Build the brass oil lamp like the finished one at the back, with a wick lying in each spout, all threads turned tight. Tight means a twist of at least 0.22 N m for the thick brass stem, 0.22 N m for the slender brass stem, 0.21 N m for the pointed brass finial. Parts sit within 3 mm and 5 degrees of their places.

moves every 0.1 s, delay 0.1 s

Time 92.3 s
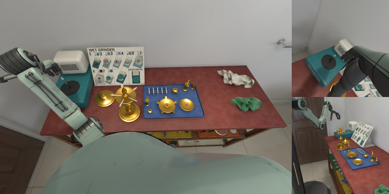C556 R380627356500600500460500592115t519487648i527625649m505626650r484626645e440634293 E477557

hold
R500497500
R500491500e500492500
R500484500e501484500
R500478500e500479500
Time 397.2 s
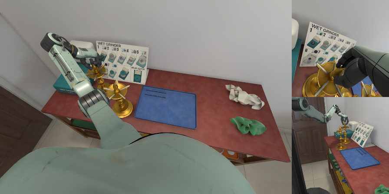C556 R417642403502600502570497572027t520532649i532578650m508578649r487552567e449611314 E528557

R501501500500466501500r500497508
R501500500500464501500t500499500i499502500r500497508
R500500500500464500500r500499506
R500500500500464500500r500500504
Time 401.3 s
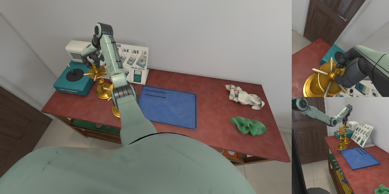C556 R417642403498600501405498531022t518535649i531576651m508576649r487549570e476620324 E528557

R500500500500534500500i498490497
R500500500500535500500t503515496r500501498
R500500500500535500500
R500500500500534499500r500502499
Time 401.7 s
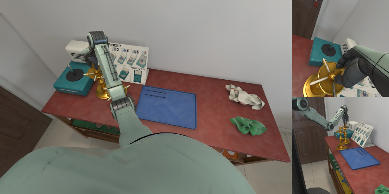C556 R417642403498600501429497571022t519535649i531576650m508576649r487550568e474628318 E528557

R500500500500534499500
R500500500501535499500
R501499500501535499500
R501500500500535499500
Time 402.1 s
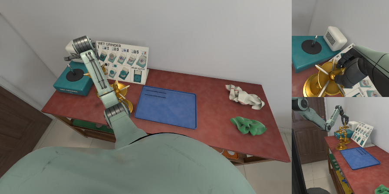C556 R417642403499600503475497597022t519535649i531576650m508576649r487552567e468631311 E528557

R501500500500535499500
R501499500500535499500
R501500500500534500500
R501500500500534500500
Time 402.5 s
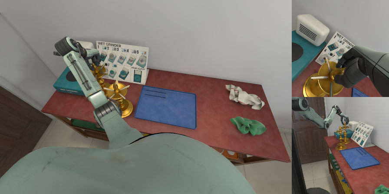C556 R417642403501600502528498596022t519534649i531576650m508576649r487552567e459626310 E528557

R501499500500534499500
R501499500500532499500m500496499
R501499500500528499500
R501499500500524500500
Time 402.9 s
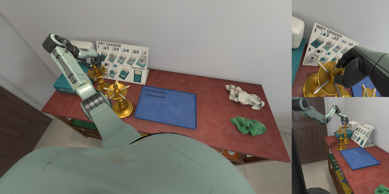C556 R417642403502600502571498570022t519534649i531576650m508575649r487552567e450614313 E528557

R501499500500521500500
R501499500500519500500
R502499500500513500500
hold
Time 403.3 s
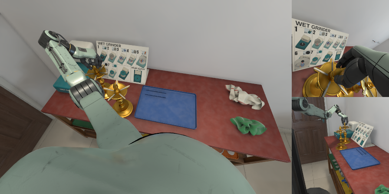C556 R417642403503600501589497545022t519534649i531576650m508575649r487552567e445599318 E528557

hold
R502499500500498501500t503515496i499492497
R502499500500496501500t501507499i499496499m500499500
R501499500500491500500t499500500i500501500m500501500
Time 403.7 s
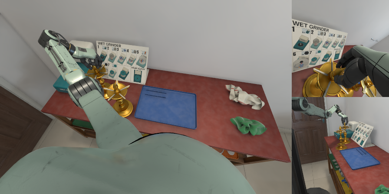C556 R417642402502600501589497545022t520534649i531576650m508575649r487552567e445597319 E528557

R501500500500486500500t499500500
R501500500500481500500t499500500i500501500
R501500500500477500500t500500499i500501500m500501500
R501500500500475500500t500499499i500502500m500503500
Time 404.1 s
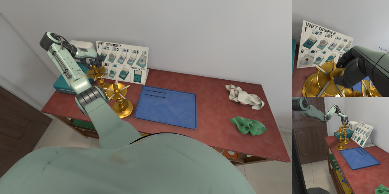C556 R417642403502600502577497564026t519531649i531577651m508576649r487552567e447607316 E528557

R501501500500471500500t500496499i500505500m500506500r500499502
R501501500500466500500t500496500i500505500r500498506
R501500500500464500500
R500500500500463501500t500501500r500499506
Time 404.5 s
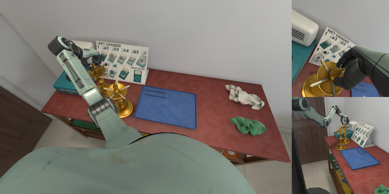C556 R417642403502600503532497595035t519528648i531582651m508582649r487550572e457625310 E528557

R500500500499463501500t500502500r500499506
R500500500499464500500r500499506
R500500501500464501500r500499505
R500501500500464501500
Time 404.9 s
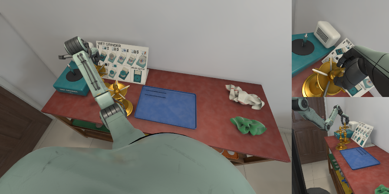C556 R417642403501600503483498599034t519529648i531583651m508582649r487549578e464630310 E528557

R500500500500464501500
R500500500499463501500
R500500501499463501500
R500500501499464501500
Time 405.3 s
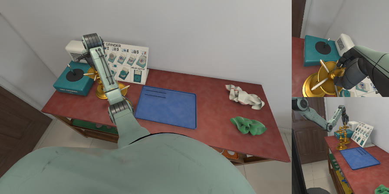C556 R417642403499600503428497569034t519530648i531583651m508582649r487549580e473629316 E528557

R500500500499464501500
R500500500499464501500
R500500500499465500500
R500499500499467500500
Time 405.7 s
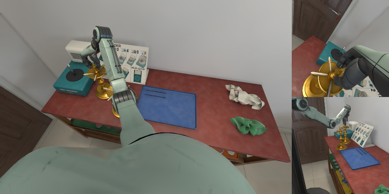C556 R417642403498600502404498528034t519530648i531583651m508582649r487549580e476622323 E528557

R499499500499472501500
R500499500499478501500
R501499499499481500500
R500499500500483500500
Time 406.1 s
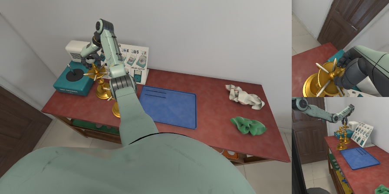C556 R417642403497600500401497485034t519530648i531583651m508582649r487549580e475603333 E528557

R500499500500488500500
hold
R500500500
hold
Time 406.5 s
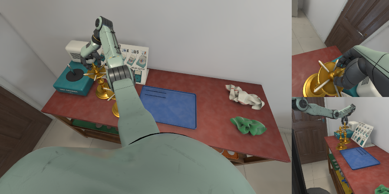C556 R417642403497600500403497474034t519530648i531583651m508582649r487549580e475597336 E528557

Ri500497499
Rt500504500i500493499m500497500
Rm500496500
Rt500504500
Rt500504500i500501500m500496500
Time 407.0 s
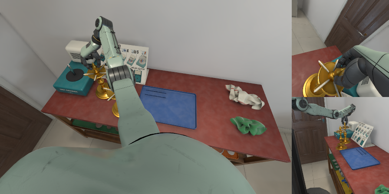C556 R417642403497600500403497474027t520533648i531577650m508579649r487549580e475597336 E528557

Rt500499500m500496500
hold
Rt500502500i499499500m499500500
Rt501509498i499496499m500498499r500500498
Rt501511498i499495499m500497499r500500496
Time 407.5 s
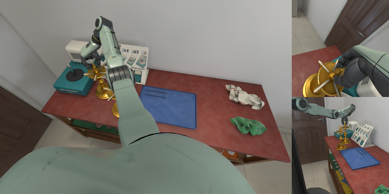C556 R417642403497600500403497474026t519533649i531578650m508577650r487549580e475597336 E528557

Rt501509498
R500500500500507500500t501509498i499495499m500496498r500500496
R500500499500515500500r500500497
R500500499500519500500t501511498i499494499m500495498r500500497
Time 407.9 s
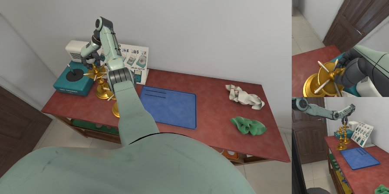C556 R417642403497600500402497482023t520535648i530577650m508576649r487549575e475600335 E528557

R500500500500522500500t501512497m499494498r500500497
R500500500500527500500t502514496i499493498m499493498r500501497
R500500499500530500500t501515496r500501497
R500500500500532500500r500501497
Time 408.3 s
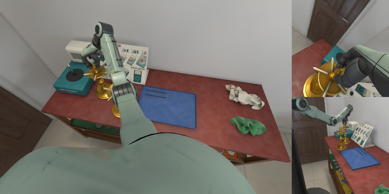C556 R417642403497600500402497519022t519535648i530577650m508576649r487549571e476615328 E528557

R500500500500534500500r500501497
R500500500501535500500
R500500500501535499500
R500500500500535499500r499501499
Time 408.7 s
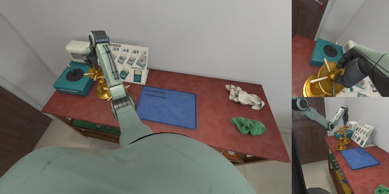C556 R417642403498600502425497566022t519535648i530577650m508576649r487551568e475627318 E528557

R500500500500535500500
R500500500500534500500
R500500500500534499500
R500500500500535499500
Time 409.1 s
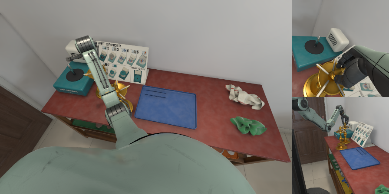C556 R417642403499600502475498597022t519535648i530577650m508576649r486551567e467631311 E528557

R500500500500535499500
R501500501500535499500
R501500501500534499500
R501500500500534499500
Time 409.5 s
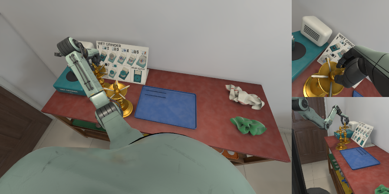C556 R417642403500600502522498598022t519535648i530576650m508576649r486551567e460627310 E528557

R501500500500534499500
R501500500500533500500
R501500500501531500500
R501500500500526499500
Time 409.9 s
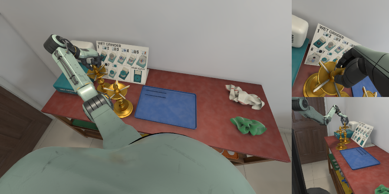C556 R417642403502600502571498570022t519535648i530576650m508576649r486551567e449612314 E528557

R501500500500521500500
R501500500500519500500
R501500500500517500500
R501500500499510500500
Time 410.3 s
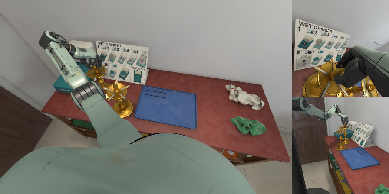C556 R417642403503600501589497546022t519535648i530576650m508576649r486551567e445598318 E528557

hold
hold
hold
R502500500500498501500t500510498i500495499m500496499
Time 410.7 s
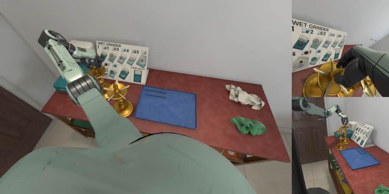C556 R417642403503600501590497543022t519535649i530576650m508576649r486551567e444595319 E528557

R501500500500496501500t500503500i500499500m500499500
R501500500500491500500t500499500i500501500m500501500
R501500500500486500500
R501501500500481500500i500501500m500502500
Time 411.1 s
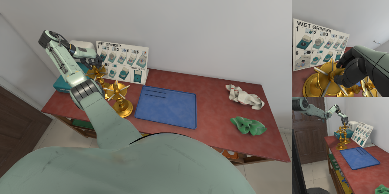C556 R417642403503600501586497551025t520533649i531577650m508576650r486551567e445600318 E528557

R501501500500478500500t499500499i500502500m500502500
R501500500500476500500t499498499i500504500m500504500
R501500500500471500500t499496500i500505500m500505500r500498504
R501500500500466501500m500505500r501497507
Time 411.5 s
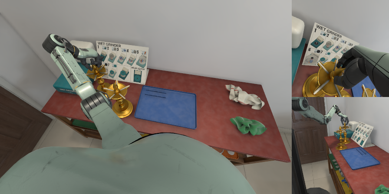C556 R417642403502600502563497578029t519531648i531580650m508579650r486551567e450614313 E528557

R501500500500464501500t500498500r501497508
R500500500500464500500i500501500r501499507
R500501500500464500500r500500505
R500500500500464501500m501500500r500500504
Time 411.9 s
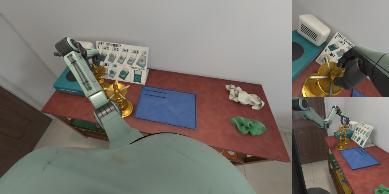C556 R417642403501600502513498599035t519528648i531583650m508583650r487548576e459627310 E528557

R500500500500464501500
R500500500500464501500
R500500500499463501500
R500500500499463501500
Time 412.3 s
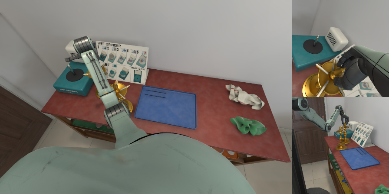C556 R417642403500600503458497591035t519529648i531583650m509583650r487548579e468631311 E528557

R500500501499464501500
R500500501499464501500
R500500500499464501500
R500500500499464501500
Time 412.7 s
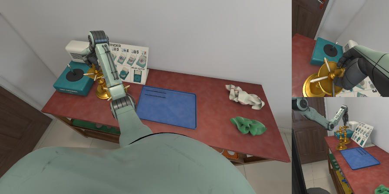C556 R417642403499600502416498554035t519529648i531583650m509583650r487548579e474627318 E528557

R500499500499465500500
R500499500499467500500
R500499500499472501500
R500499500499477501500
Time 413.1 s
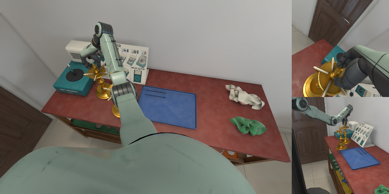C556 R417642403498600501400498505035t519529648i531583650m509583650r487548579e476614328 E528557

R501499500500481500500
R501499500500482500500
R500500500500487500500
hold
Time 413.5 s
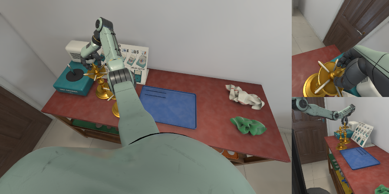C556 R417642403497600500403497476035t519529648i531583650m509583650r487548579e475600335 E528557

hold
hold
Rt500502500i500498500m500498500
Rt500504500i500496500m500495500
Ri500496500
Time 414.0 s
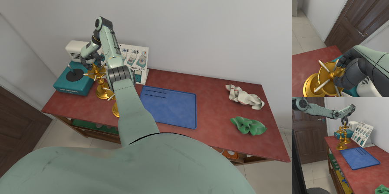C556 R417642403497600500403498474034t519529648i531582650m509582650r487548579e474597336 E528557

Rt500504500i500496500m500495500
Rt500503500i500496500m500495500
Rt500500501i500496500
Ri500499500m500499500
Rt501506499i500498500m499498499r500500499
Rt501513497i499496499m499495498r500500497
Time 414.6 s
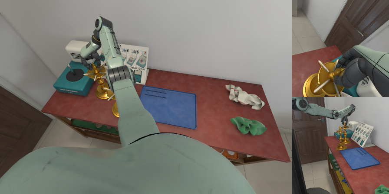C556 R417642403498600500403498474026t519531649i531577650m509577650r487548579e475597336 E528557

Rt502516495i499494498m499493497r500500496
R500500500500502500500
R500499500500510500500t501515496i499491498m500491497r500500496
R500499499500517500500t501512497i499493498m500493498
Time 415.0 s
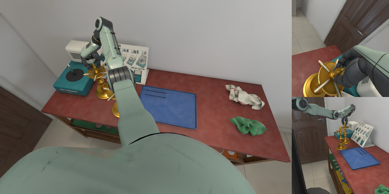C556 R417642403498600500403498478023t519535648i531577650m508576649r487548576e475598335 E528557

R500499499500520500500t501511498m500494499r500500497
R500499499500524500500t502513497m500494498r500501497
R501499500500528500500t503515496i499493498m500493497r500501497
R501499500500531500500t503516496r500501497
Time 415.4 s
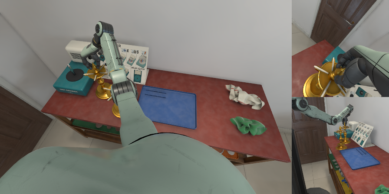C556 R417642403498600500401498512023t518534648i531576650m508576650r487549572e476613329 E528557

R500500499500533500500i499492498m500492497r500501497
R500500499500535500500
R500499500500535500500r500502498
R500499499501534499500
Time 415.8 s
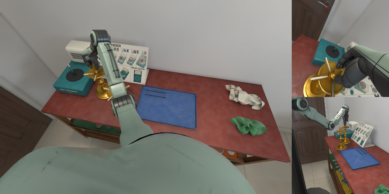C556 R417643403498600501424497565022t519534648i531576650m508576650r487550568e474628318 E528557

R500499499501534499500
R500500500500535500500
R500499500500535500500
R500499500500535499500
